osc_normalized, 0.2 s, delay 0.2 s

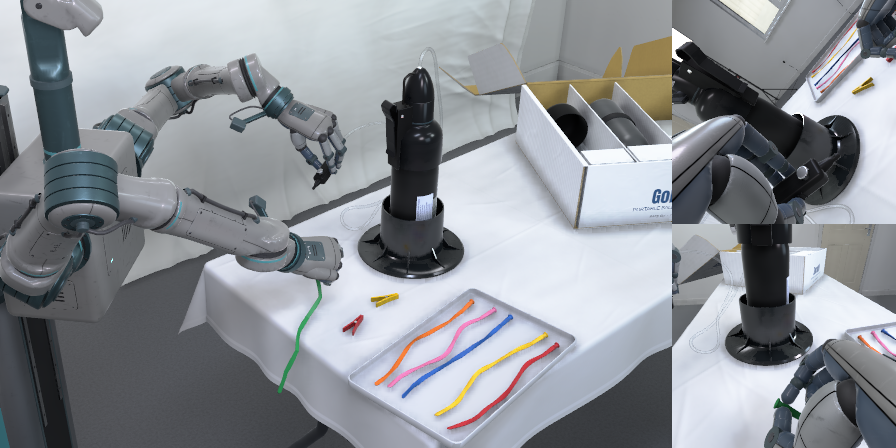R 462 39 63, -21 58 -79, 93 37 3, 0, tips 18 37 103, 19 57 104, 7 34 76, -8 30 69, -17 31 61. L 453 253 147, 33 15 -93, -88 41 -25, 19, tips 16 -30 122, 22 -64 123, 5 -64 123, -12 -56 120, -27 -59 108. Camera 694 -1348 1007, -12 85 -52, 99 14 1

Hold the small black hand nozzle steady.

[0.047, -0.077, 0.055, 0.062, 0.021, -0.218, 1.00, 0.000, 0.000, 0.000, 0.000, 0.000, 0.000, 0.000, 0.000, 0.000, 0.000, 0.000, 0.000, 0.000, 0.000, 0.000, 0.051, -0.188, -0.007, 0.026, -0.063, 0.052, 0.92, 0.000, 0.000, 0.000, 0.000, 0.000, 0.000, 0.000, 0.000, 0.000, 0.000, 0.000, 0.000, 0.000, 0.000, 0.000]
